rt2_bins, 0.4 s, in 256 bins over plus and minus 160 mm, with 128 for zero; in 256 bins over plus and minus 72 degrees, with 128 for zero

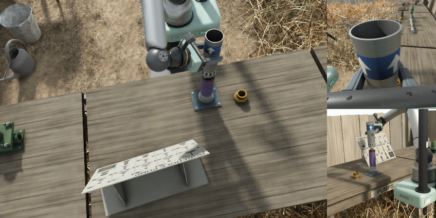R 519 45 338, -24 89 -39, 96 26 0, 59. Base. Camera 1102 -171 1124, -45 1 -89, 17 98 -8

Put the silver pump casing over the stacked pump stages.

0 126 128 127 132 129 126 157 128 128 128
